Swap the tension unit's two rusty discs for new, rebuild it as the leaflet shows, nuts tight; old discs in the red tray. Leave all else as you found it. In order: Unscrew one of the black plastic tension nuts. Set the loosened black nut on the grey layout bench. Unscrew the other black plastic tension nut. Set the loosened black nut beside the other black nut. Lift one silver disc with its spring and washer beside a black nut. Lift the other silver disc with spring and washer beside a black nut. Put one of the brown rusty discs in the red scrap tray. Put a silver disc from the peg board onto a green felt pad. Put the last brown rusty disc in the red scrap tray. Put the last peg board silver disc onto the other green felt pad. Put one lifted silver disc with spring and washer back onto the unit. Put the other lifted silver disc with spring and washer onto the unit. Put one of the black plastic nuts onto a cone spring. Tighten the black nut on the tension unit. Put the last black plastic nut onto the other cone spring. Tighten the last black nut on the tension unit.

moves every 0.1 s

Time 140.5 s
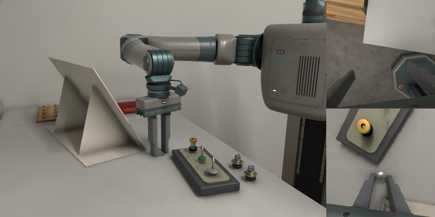C516 R497593454500600501421500439029e474520535 L602546365500600500439500579128e684459369

hold
hold
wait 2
R500495501
R500490501
R500482500
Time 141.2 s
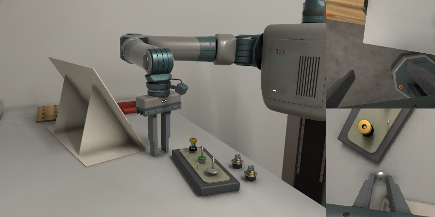C516 R497591454500600501421500438029e474520535 L602546365500600500439500579128e684459369

R502477499
R505471496
R508468492
R514465485
R521465479
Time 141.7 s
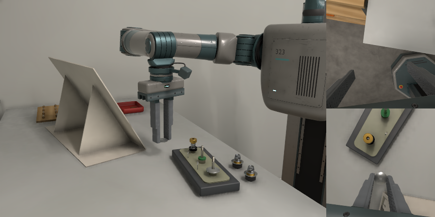C516 R500580451500600501421500438029e475514533 L602546365500600500439500579128e684459369

R528468471e508479464
R533472464e511479456
R537480461
R538486460
R536492463
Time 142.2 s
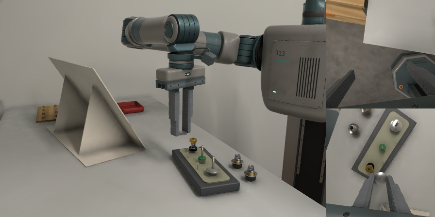C516 R513570436499600501421500438029e479506515 L602546365500600500439500579128e685459370

R532497467
R527500472
R523503477
R518505482
R513506488
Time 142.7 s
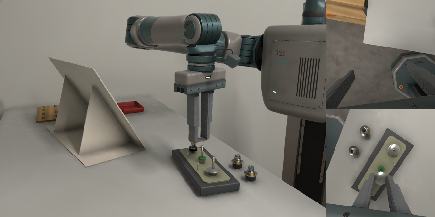C516 R523571426500600501421500438029e484506501 L602546365500600500439500579128e685459370

R507505493
hold
hold
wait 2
R500500502
R500503502499501500500
